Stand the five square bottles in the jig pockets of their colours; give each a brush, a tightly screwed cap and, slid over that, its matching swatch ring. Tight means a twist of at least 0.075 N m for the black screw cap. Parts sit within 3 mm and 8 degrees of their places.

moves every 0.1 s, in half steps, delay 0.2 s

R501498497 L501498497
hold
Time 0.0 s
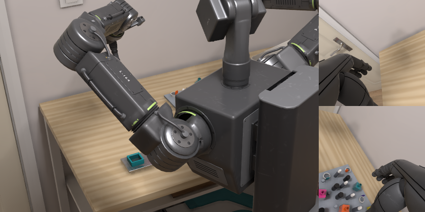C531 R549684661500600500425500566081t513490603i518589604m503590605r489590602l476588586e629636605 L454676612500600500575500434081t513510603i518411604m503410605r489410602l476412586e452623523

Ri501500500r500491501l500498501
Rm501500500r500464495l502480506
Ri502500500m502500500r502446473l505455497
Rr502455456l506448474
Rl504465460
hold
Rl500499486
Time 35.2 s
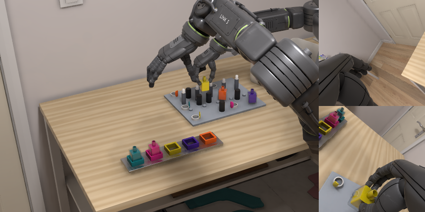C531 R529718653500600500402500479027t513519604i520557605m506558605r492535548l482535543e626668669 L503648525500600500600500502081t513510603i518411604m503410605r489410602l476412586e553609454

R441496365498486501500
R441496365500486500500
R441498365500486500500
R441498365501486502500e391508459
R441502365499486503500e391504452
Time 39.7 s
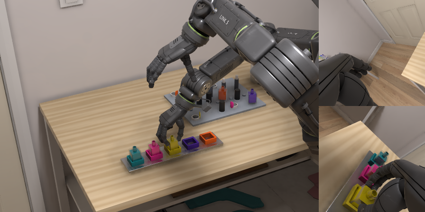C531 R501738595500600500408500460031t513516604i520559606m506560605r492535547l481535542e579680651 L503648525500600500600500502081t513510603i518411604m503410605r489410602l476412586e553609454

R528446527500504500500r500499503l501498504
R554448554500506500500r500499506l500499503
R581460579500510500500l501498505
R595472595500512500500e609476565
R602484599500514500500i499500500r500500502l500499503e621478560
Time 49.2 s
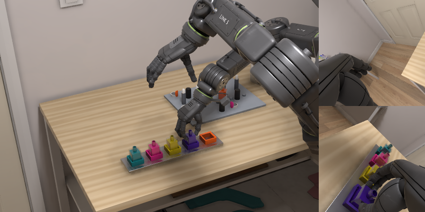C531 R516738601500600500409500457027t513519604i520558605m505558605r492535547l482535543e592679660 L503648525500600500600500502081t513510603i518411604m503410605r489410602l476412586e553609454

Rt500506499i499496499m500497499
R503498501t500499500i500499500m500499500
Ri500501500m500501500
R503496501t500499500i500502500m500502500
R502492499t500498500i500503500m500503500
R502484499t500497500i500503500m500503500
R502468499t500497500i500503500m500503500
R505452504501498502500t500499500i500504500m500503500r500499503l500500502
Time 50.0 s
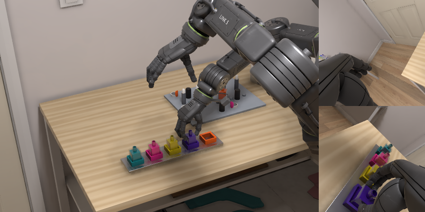C531 R516738601500600500409500457031t513517604i520560606m505560605r492535547l482535543e592679660 L503648525500600500600500502081t513510603i518411604m503410605r489410602l476412586e553609454

R517444532501490502500l500499502
R531444566500478500500m500502500r500499506l500498505
R544456600500468500500l500499503
R554468619500460500500
R557480629500458500500r500500502l500500501
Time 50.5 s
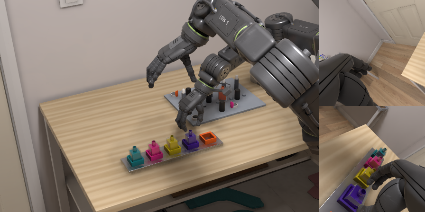C531 R517729605500600500411500453037t513514604i520565606m505564605r492534551l482534545e596675663 L503648525500600500600500502081t513510603i518411604m503410605r489410602l476412586e553609454

R559488632500456500500t500499500r500500502l500500501
R559492632500456500500e572494515
R559492632500456500500l501500501e560492510
R559492632500456500500l501500501e544496506
R561494631499454498500l500500501e533496504
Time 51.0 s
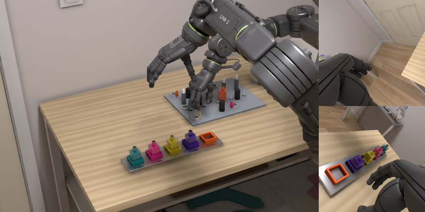C531 R529725630500600500428500431038t513514604i520565606m505565605r492534555l482533548e614671668 L503648525500600500600500502081t513510603i518411604m503410605r489410602l476412586e553609454

R561496631499454498500l500500501
R558498631499456498500l500500501
R557504625500458500500
R551512612502462499500e481490500
R541518587502470499500e474482499
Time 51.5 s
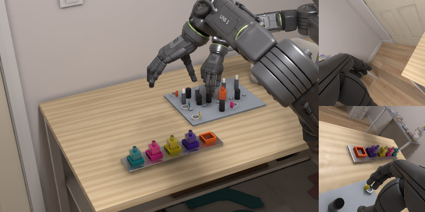C531 R541724657500600499453499412039t513514604i520565606m505565605r492534555l482533549e622671669 L503648525500600500600500502081t513510603i518411604m503410605r489410602l476412586e553609454

R529518560502480499500e472476500
R518514534502488499500e483482499
hold
hold
hold
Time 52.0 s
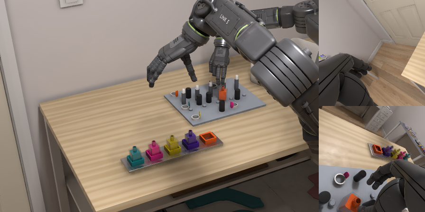C531 R548727674499600499471499404039t513514604i520565606m505565605r492534555l482533550e619668669 L503648525500600500600500502081t513510603i518411604m503410605r489410602l476412586e553609454

hold
hold
hold
R501498497
R500498496
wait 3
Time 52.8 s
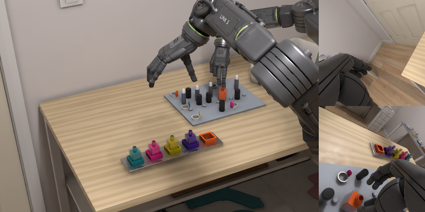C531 R549728674500600500472500404039t513514604i520565606m505565605r492534555l482533550e618667669 L503648525500600500600500502081t513510603i518411604m503410605r489410602l476412586e553610454

R501508497500496500500
R501520497500492500500
R501534497500492500500
R501540497
R502540499
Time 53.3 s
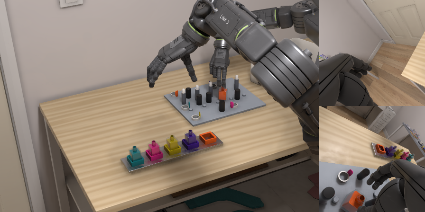C531 R548730674500600499474499403039t513514604i520565606m505565605r492534555l482533550e617668669 L503648525500600500600500502081t513510603i518411604m503410605r489410602l476412586e553610454

R503534498
R503524498
R501516497t500502500i500497500m500497500
R501508497t500505500i500494500m500495500
R501504497
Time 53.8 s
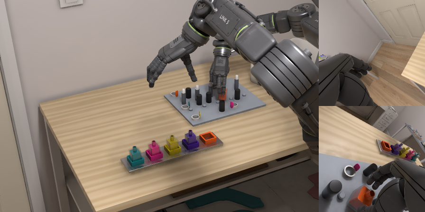C531 R549737674500600499475499403039t513514604i520565606m505565605r492534555l482533550e615671668 L503648525500600500600500502081t513510603i518411604m503410605r489410602l476412586e553610454

R502502499t500504500i500494500m500495500
R502500499t500503500i500494500m500495500
Rt500499500i500499499m500495500
Rt500503499i500497499m500499499
Rt501509499i499496499m500498499r500500498l500500499
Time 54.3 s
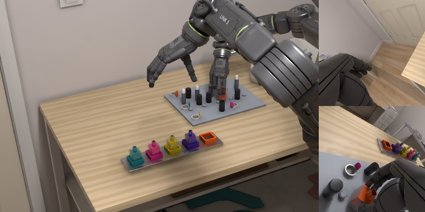C531 R548738674500600499475499403028t513517604i520558606m505559605r492534555l482533550e615671668 L503648525500600500600500502081t513510603i518411604m503410605r489410602l476412586e553610454

Rt501514498i499494499m500497499l501500498
Rt501512498m500496499r500500497
R502496499t501512497i499492498m500494498l501500498
R501478497m499493498r500500498l500500498
R501454497r500500498l500500498
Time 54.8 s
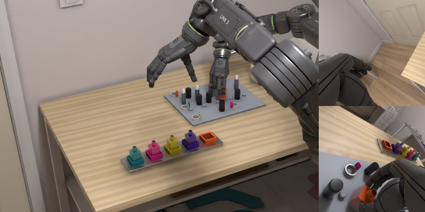C531 R548738674500600499475499403027t513519604i520558606m506559605r492534553l483533548e615671668 L503648525500600500600500502081t513510603i518411604m503410605r489410602l476412586e553610454

R500418496r500500498l500500498e512456504
R499396487500504500500e511430503 Le497498502
R491404454500516500500m500495498r500500498l500501498e523428503
R482428417500530500500
R474458387500542500500
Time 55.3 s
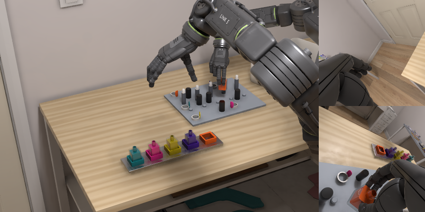C531 R548726673500600500474500403027t513519604i520558605m505558605r492533550l482533545e617666669 L503648526500600500600500502081t513510603i518411604m503410605r489410602l476412586e553609454

R470476373500548500500r500501498l500501499
R468488370498550501500
R468494370498550501500e509486499
R467496368497550502500
R467496368498550501500
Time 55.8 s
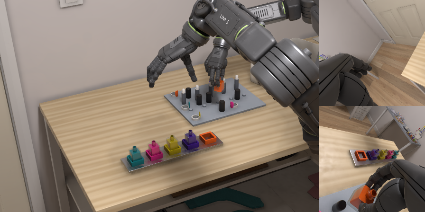C531 R542718652500600501448501415027t513519604i520558605m505558605r492534548l482535543e624659669 L503648525500600500600500502081t513510603i518411604m503410605r489410602l476412586e553609454

R467496365498550501500r499501499l500500499
R466498366499550503500e449478493
R467504365498548504500e433486489
R468512370498546504500e415498484
R474534392497540502500e414510482
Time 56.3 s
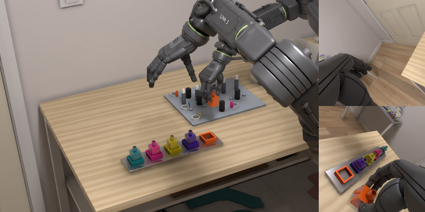C531 R535718626501600501421502438027t513519604i520558605m505558605r491535547l482535543e619655668 L503648525500600500600500502081t513510603i518411604m503410605r489410602l476412586e553609454

R481554418497530502500e424522483
R489560451
R496554474499508503500
R499536491
hold
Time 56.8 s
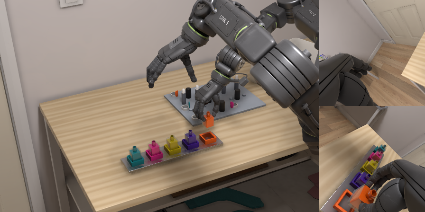C531 R530727609501600500410500457027t513519604i520558605m505558605r491535547l482535542e604656666 L503648525500600500600500502081t513510603i518411604m503410605r489410602l476412586e553610454

hold
R501500497
hold
hold
R502506499t500512498r500501500
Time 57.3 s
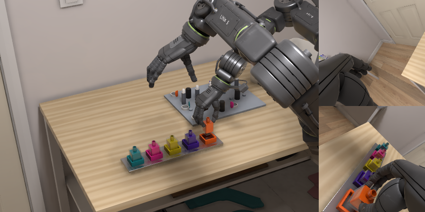C531 R530730608500600500409500458027t513519604i520558605m505558605r491535547l482535542e602659665 L503648525500600500600500502081t513510603i518411604m503410605r489410602l476412586e553610454

R503512501
R503518501
R502522499
R502522499
R502524499
R502524499
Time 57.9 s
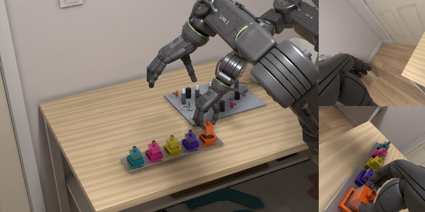C531 R530733608500600500409500458027t512518604i520557605m505558605r491536547l482535542e602661665 L503648525500600500600500502081t513510603i518411604m503410605r489410602l476412586e553610454

R502522499
hold
R502506499
hold
hold
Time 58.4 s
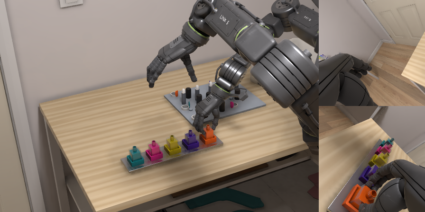C531 R530738608500600500409500458027t512518604i520557605m505558605r491536547l482535542e601663665 L503648525500600500600500502081t513510603i518411604m503410605r489410602l476412586e553610454

Rt501510498i500495499m500496499
Rt500503500i500498500m500499500
R502498499t500499500i500501500m500501500
Rt500499500i500501500m500501500
R502492499t500498500i500502500m500502500
R502484499t500498500i500503500m500502500
R502468499t500496500i500505500m500504500r500499501l500500501
R500456504t501498500i500505500m500504500l501498502
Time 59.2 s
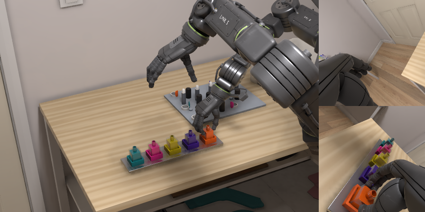C531 R530737608500600500409500458031t512516605i520559606m505560605r491536547l482535542e601663665 L503648525500600500600500502081t513510603i518411604m503410605r489410602l476412586e553610454

R493446530r500498505l500499504
R484444561m500502500r500499504l501498504e529456506
R473452594l500499505e535462507
R468466613r500500502
R464478625l500501502
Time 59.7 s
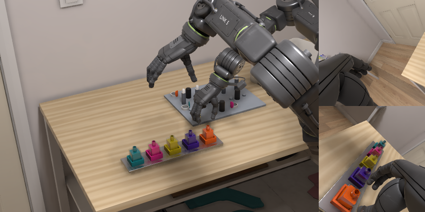C531 R528728614500600500409500458038t512514605i520565606m505564605r491534551l482533547e604659666 L503648525500600500600500502081t513510603i518411604m503410605r489410602l476412586e553610454

R461484629t500503500i500497500m500497500r500500504l501500502
R462486631t500505500i500494500m500495500r500500503
R462488631t500505500m500495500
R464490630t500505500i500494500m500495500
R464494630t500505500i500495500m500495500
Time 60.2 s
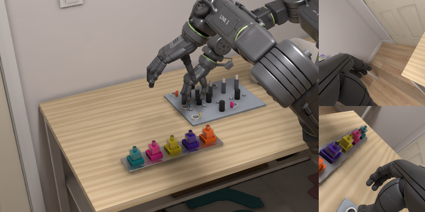C531 R521724639500600500409500458032t513517605i520561606m505561605r491534555l482532550e610657667 L503648525500600500600500502081t513510603i518411604m503410605r489410602l476412586e553610454

R468502620501498502500t500505500e468522494
R469508608t500503499i500497499m500498499e462522491
R477514582t501508498i499496499m500496499r500500498l500501498e462520491
R484518554t500501500i500500499m500499500r500500501l500501500
R492514529i500501501r500500501
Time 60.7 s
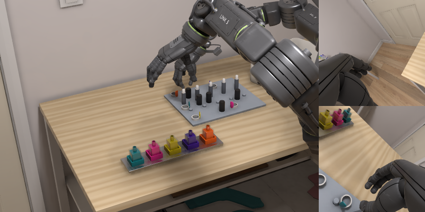C531 R514724664500600499410500457020t513523604i520554605m505556605r491534555l482532550e606662667 L503648525500600500600500502081t513510603i518411604m503410605r489410602l476412586e553609454

Rr500500501l500500501
hold
hold
hold
R503508498
R504520500
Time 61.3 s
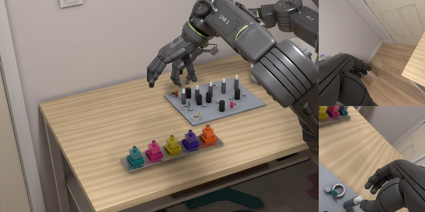C531 R512727669499600500410499457019t513524605i520555606m505555605r492534556l482533550e603664666 L503648525500600500600500502081t513510603i518411604m503410605r489410602l476412586e553610454

R504530500
R503532498
R503528498
R501520497t500503500i500495499m500498500
Rt500505500i500493499m500495500
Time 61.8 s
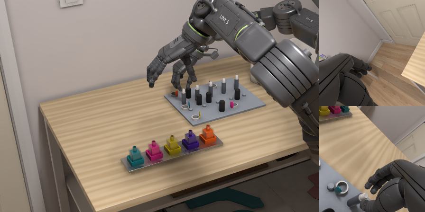C531 R513731669500600500410500457019t513524605i520555606m505555605r492534556l482533550e602666666 L503648525500600500600500502081t513510603i518411604m503410605r489410602l476412586e553610454

R501506497t500505500
Rt500505500i500495500m500495500
Rt500505500i500496500m500495500
Rt500505500i500496500m500495500
R502498499t499500500i500496500m500495500
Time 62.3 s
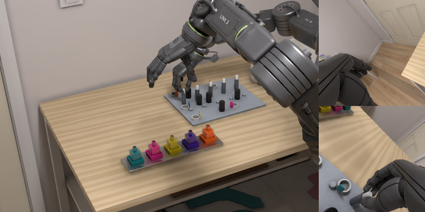C531 R513734669499600500410500457007t513529605i520548605m505549605r492534556l482533550e602668665 L503648525500600500600500502081t513510603i518411604m503410605r489410602l476412586e553610454

Rt500505498i499498499m500499499l500500499
Rt501508497m500498498r500500497l500500498
R502488499l501500498
R502466499t501508498i500496499m500495498l501500498
R500434496r500500498l501500498
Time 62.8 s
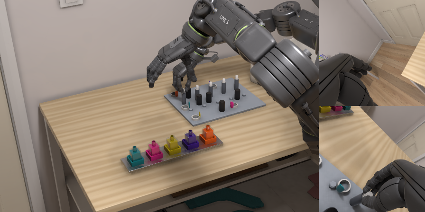C531 R513734669499600500410500457004t513531604i520546605m505548606r492534554l482533549e602668665 L503648525500600500600500502081t513510603i518411604m503410605r489410602l476412586e553610454

R498404489i499495499r500500498l500500498e508456502
R488398465e497452499
R472418431e483450492
R457448395r500501498l500501499
R447472373
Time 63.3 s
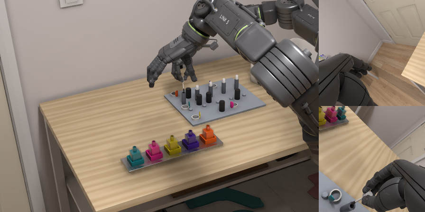C531 R511719667499600500410499457003t513531605i520546606m506548606r492534551l482533547e603662666 L503648525500600500600500502081t513510603i518411604m503410605r489410602l476412586e553610454

R444486365
R443492364e427478465
R443494364e426476459
R443496364e421474450
R443496364e419478444
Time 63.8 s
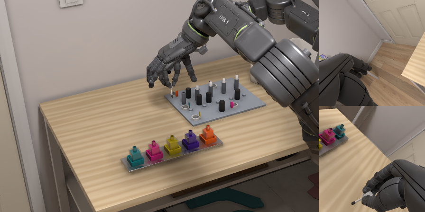C531 R500715642500600500410500457003t513531605i520546606m506548606r492535550l482534546e594655662 L503648525500600500600500502081t513510603i518411604m503410605r489410602l476412586e553609454

R443496364e416476434
R443498364
R443498364
R443498364
R445498363e419496404
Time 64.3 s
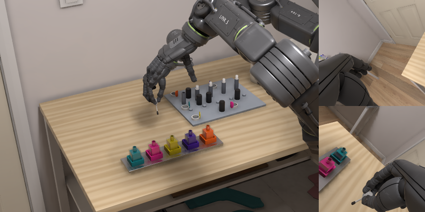C531 R488714615500600500410500457003t513531605i520546606m506548606r492535550l482534546e578650651 L503648525500600500600500502081t513510603i518411604m503410605r489410602l476412586e553609454

R446502369e427502404
R449508377e434510402
R458516397e446520416
R470520424e460522433
R482518455
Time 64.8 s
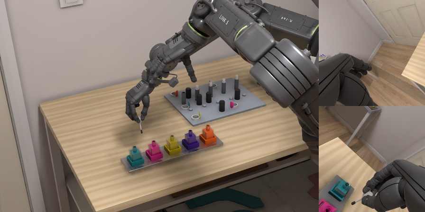C531 R476715589500600500410500457003t513531605i520546606m506548606r492535550l482534546e562649633 L503648525500600500600500502081t513510603i518411604m503410605r489410602l476412586e553609454

hold
R499504494
hold
hold
hold
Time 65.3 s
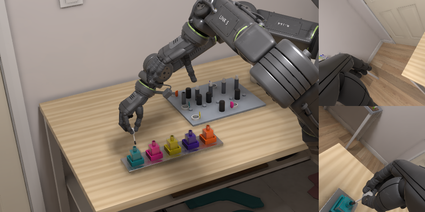C531 R472718581500600500410500457003t513531605i520546606m506548606r492535550l482534546e557652624 L503648525500600500600500502081t513510603i518411604m503410605r489410602l476412586e553609454

hold
R504498502
R505498504
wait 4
R499502498
R496508498
R497514495
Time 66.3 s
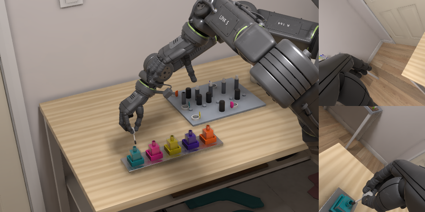C531 R472718581500600500410500457003t513531605i520546606m506548606r492535550l482534546e557652624 L503648525500600500600500502081t513510603i518411604m503410605r489410602l476412586e553609454

R499518498
R503526501
R505536501
R507542500
R507544500e496536500
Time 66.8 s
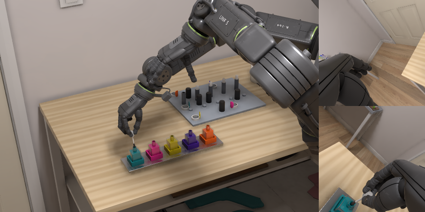C531 R471721581500600500410500457003t513531605i520546606m506548606r492535550l482534546e556654623 L503648525500600500600500502081t513510603i518411604m503410605r489410602l476412586e553609454

R508540502e497534502
R507532503e499528503
R507524503e497520499
R505514501e497516499
hold
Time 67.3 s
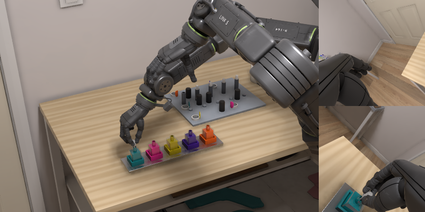C531 R472729581500600500410500457003t513531605i520546606m506548606r492535550l482534546e556660623 L503648525500600500600500502081t513510603i518411604m503410605r489410602l476412586e553609454

hold
hold
R503500501
hold
hold
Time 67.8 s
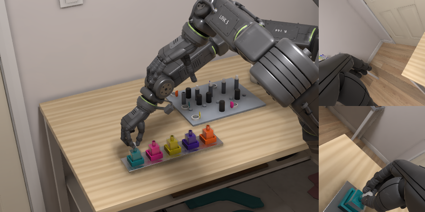C531 R472731581500600500410500457003t513531605i520545606m506548606r492535550l482534546e556661624 L503648525500600500600500502081t513510603i518411604m503410605r489410602l476412586e553609454

Rt501504499i500499500m500497499
R503498501t501500500i500500501m500499500
Rt500499500i500501500m500501500
R503496501t500498500i500501499m500502500
R503492501t499498500i500504500m500503500
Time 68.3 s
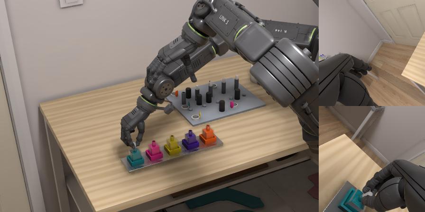C531 R472731581499600500410500457005t513530605i520546606m506548606r492535550l482534546e556661624 L503648525500600500600500502081t513510603i518411604m503410605r489410602l476412586e553609454

R504484502t500497500i500504499m500504500
R507470508t500494499i500509499m500506499r500500502l500500501
R513460518t500495499r500499504
R530460550t500497500
R548466583i500502500r500500504l500500501e545466574
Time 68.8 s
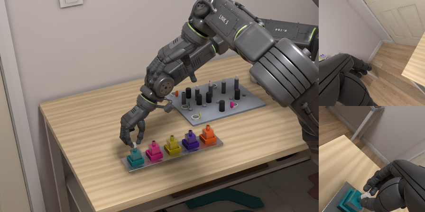C531 R472729581499600500410500457013t513526605i520551606m506552606r492535550l482534546e556660624 L503648525500600500600500502081t513510603i518411604m503410605r489410602l476412586e553609454

R563476611r500500502l500500501
R570484623r500500502l500500501 L504498502
R573492629499500498500l500500501
R573496629l501499503e584502592
R573498629e586504584
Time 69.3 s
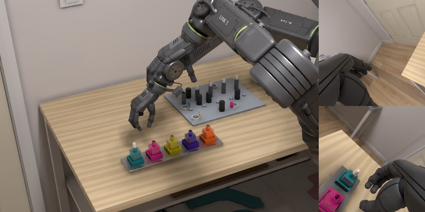C531 R481723597499600500410499457020t513523605i520556605m506555605r492534555l482534547e565654639 L503648525500600500600500502081t513510603i518411604m503410605r489410602l476412586e553609454

R573498629
R573500629
R573500629
R573498629e592520554
R573500629e586522546
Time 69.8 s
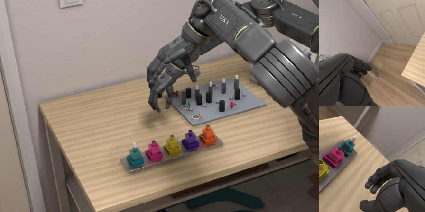C531 R496723623499600500410499457020t513523605i520556605m506555605r492534556l482533550e583655656 L503648525500600500600500502081t513510603i518411604m503410605r489410602l476412586e553609454

R572498627e584518538
R571498625
R571500625
R570502626
R568508620
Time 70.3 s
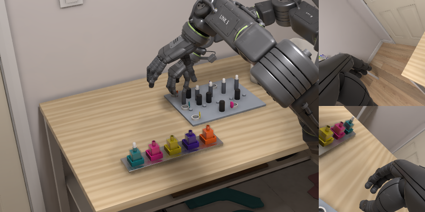C531 R510722648500600500410499457020t513523605i520556605m506555605r492534556l482533550e602659665 L503648525500600500600500502081t513510603i518411604m503410605r489410602l476412586e553610454

R561512608
R548518583e525514503
R533520557e514510501
R519514531e503504501
hold
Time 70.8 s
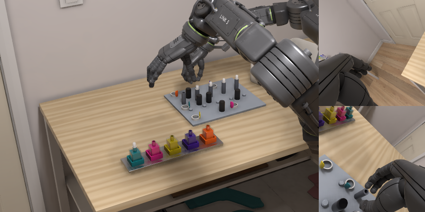C531 R523724672500600499410499457020t513523605i520556605m506555605r492534556l482533550e614664668 L503648525500600500600500502081t513510603i518411604m503410605r489410602l476412586e553609454

R504502502
hold
hold
hold
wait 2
R500496496
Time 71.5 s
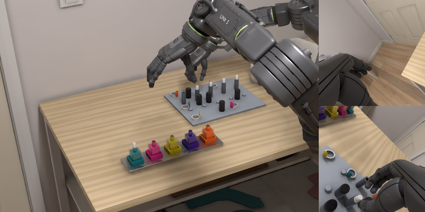C531 R525727676500600500410500457020t513523605i520556605m506555605r492534556l482533550e615664669 L503648525500600500600500502081t513510603i518411604m503410605r489410602l476412586e553609454

R499496494
hold
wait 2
R503510498
R503522498
R503532498
